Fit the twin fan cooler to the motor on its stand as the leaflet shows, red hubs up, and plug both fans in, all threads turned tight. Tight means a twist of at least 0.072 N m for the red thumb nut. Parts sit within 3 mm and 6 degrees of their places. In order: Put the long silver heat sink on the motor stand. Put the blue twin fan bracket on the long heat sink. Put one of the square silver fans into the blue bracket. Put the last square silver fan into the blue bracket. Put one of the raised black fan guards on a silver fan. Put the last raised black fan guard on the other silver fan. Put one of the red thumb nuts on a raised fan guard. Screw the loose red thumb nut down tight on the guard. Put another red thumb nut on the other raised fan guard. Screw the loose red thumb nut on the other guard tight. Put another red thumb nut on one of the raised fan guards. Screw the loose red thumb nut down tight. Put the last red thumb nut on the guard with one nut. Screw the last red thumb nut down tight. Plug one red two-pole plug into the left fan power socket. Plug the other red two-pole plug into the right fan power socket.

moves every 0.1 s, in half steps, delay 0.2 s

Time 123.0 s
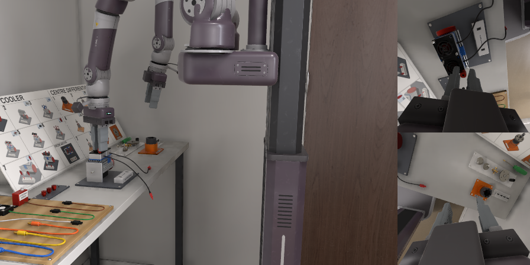C511 R455550628479597514462479590052e477425614 L423575557500600501584500445019e447455539

L501498498500396500500
L501500498500396500500
L501500498500396500500
L501498498501396498500
L504498498501396498500
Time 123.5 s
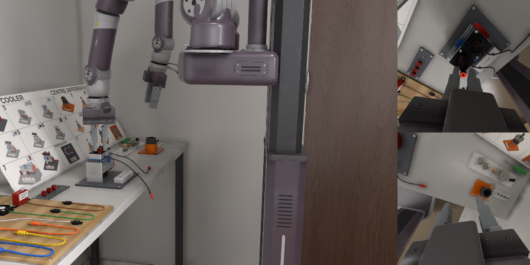C511 R455550628479597514462479590052e477425614 L423575557499600501592500539019e447455539

L504498498498396499500
L501498498498394499500
L501498498500396500500
L501498498500394500500
L501498498500396500500
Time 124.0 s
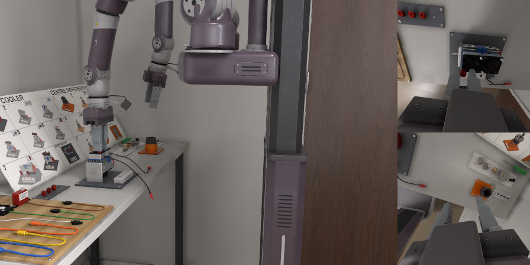C511 R455550628479597514462479590052e477425614 L423575557500600501519499598019e447455539

L501498498500396500500
L501498498500396500500
L501498498500396500500
L501498498500396500500
L502498497500396500500
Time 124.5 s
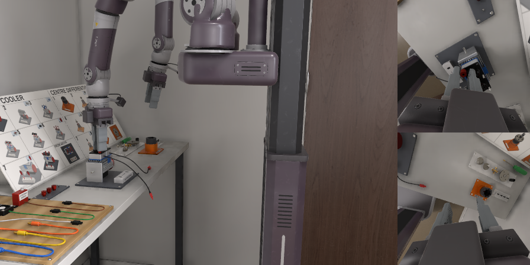C511 R455550628479597514462479590052e477425614 L423575557500600501429500570019e447455539

L502498497500396500500
L501498498500396500500
L503500499500398500500
L503500499500404500500
L501498498500416500500
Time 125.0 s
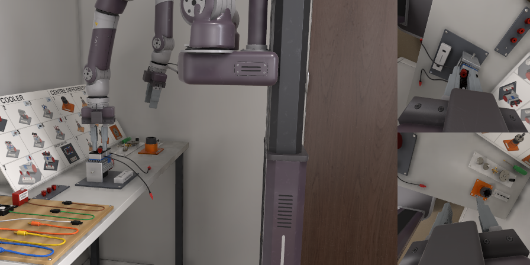C511 R455550628479597514462479590052e477425614 L423575557500600501402500481019e447455539

L501498498500452500500
L501498498500484500500
hold
hold
L502498497500500500491
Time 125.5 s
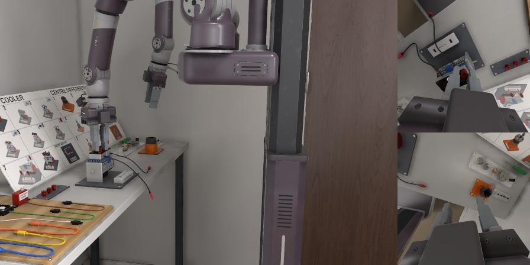C511 R455550628479597514462479590052e477425614 L423575557500600501423501437019e446455539

hold
hold
hold
L504500498500506500494
L504500498500534500494
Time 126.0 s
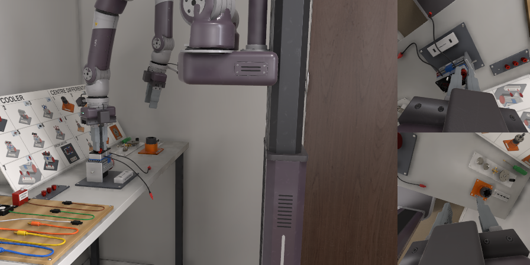C511 R455550628479597514462479590052e477425614 L422575557500600501423501437012e446455539

L504500498500568500494
L502500497500590500500
L502500497502600501500
L502500497502606501500
L502500497500604500500
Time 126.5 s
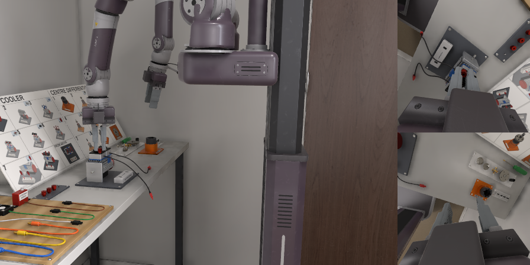C511 R455550628479597514462479590052e477425614 L422575557500600501401500484012e447455539

L502500497500604500500
L502500497500604500500
L501500498500604500500
L501500498500606500500
L501500498502604501500
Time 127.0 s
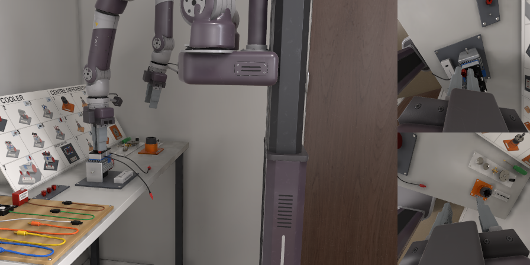C511 R455550628479597514462479590052e477425614 L423575557500600501432499573012e447455539

L501500498502606501500
L501500498502604501500
L501500498502606501500
L501498498500604500500
L501498498500604500500
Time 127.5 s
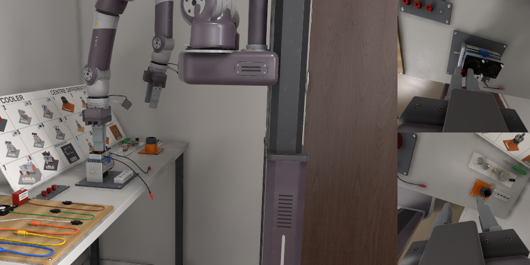C511 R455550628479597514462479590052e477425614 L423575557500600501523499597012e447455539

L501500498502606501500
L501500498502604501500
L503500499502604501500
L503500499502606501500
L503500499502604501500
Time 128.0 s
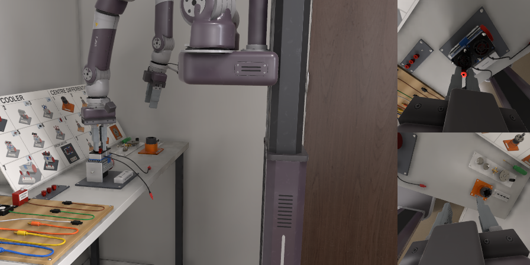C511 R456550628479597514462479590052e477425614 L423575557500600501593500535012e447455539

L503500499502604501500
L503500499502604501500
L503500499502604501500
L503500499502606501500
L503500499502604501500
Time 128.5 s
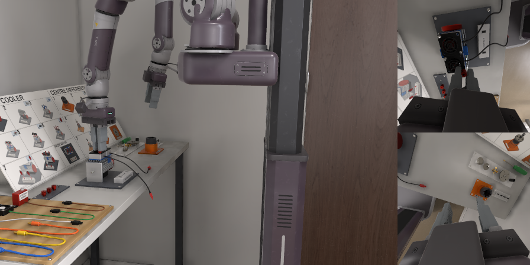C511 R455550628479597514462479590052e477425614 L422575557500600501582500443012e447455539

L503500499502606501500
L503500499502604501500
L503498499502596501500
L503498499502584501510
L504498498502550501507
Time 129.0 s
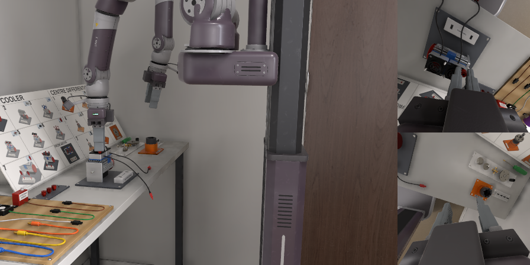C511 R455550628479597514462479590052e477425614 L422575557500600501499501400012e447455539

hold
L501498498500502500500
L500500500500494500500
L500500500500466500500
L501498498500432500500
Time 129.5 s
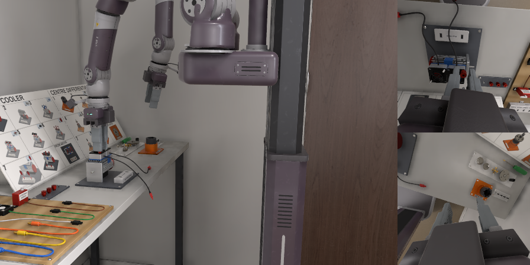C511 R456550628479597514462479590052e477425614 L423575557500600501469501405019e447455538

L502498497500410500500
L501498498500400500500
L501498498500396500500
L501498498500394500500
L501498498500394500500
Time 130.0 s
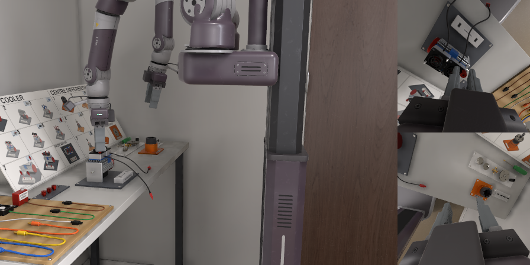C511 R455550628479597514462479590052e477425614 L423575557500600501540501408019e447455539

L501498498500394500500
L502498497499396497500
L502498497499396497500
L501500498500396500500
L503500499500394500500
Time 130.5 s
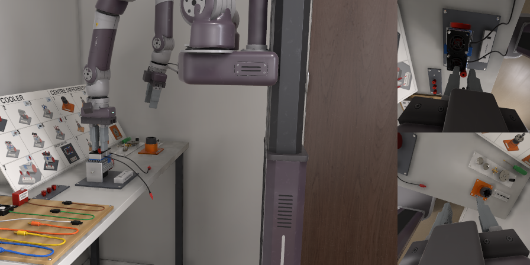C511 R455550628479597514462479590052e477425614 L422575557500600501598500482019e447455539

L504498498500396500500
L502498497500396500500
L501498498500396500500
L501498498501394498500
L501498498501394498500
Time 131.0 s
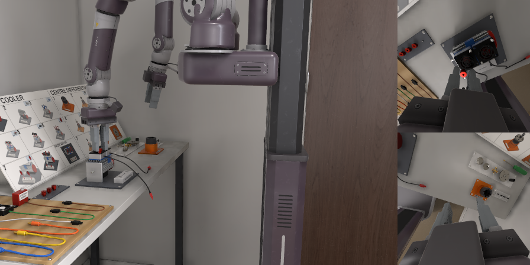C511 R455550628479597514462479590052e477425614 L423575557499600501570500571019e447455539

L501500498498396499500
L501500498498394499500
L501498498500394500500
L501498498500396500500
L503498499500396500500
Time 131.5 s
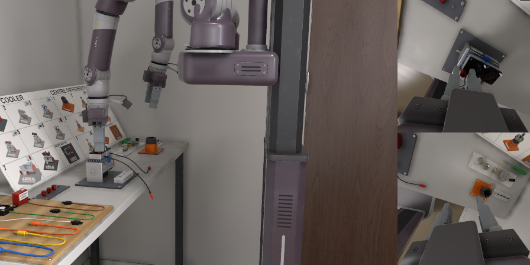C511 R455550628479597514462479590052e477425614 L422575557500600501479500598019e447455539

L503498499500396500500
L501498498500394500500
L502498497500394500500
L502498497500396500500
L501498498500396500500
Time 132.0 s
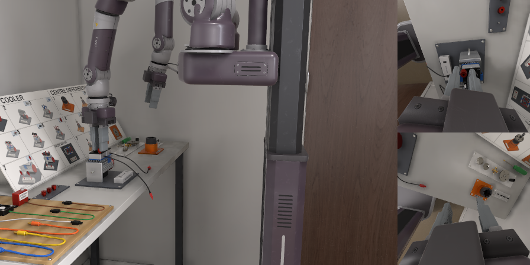C511 R455550628479597514462479590052e477425614 L423575557500600501407500537019e447455539

L501498498500396500500
L501498498500404500500
L501498498500418500500
L501500498500450500500
hold
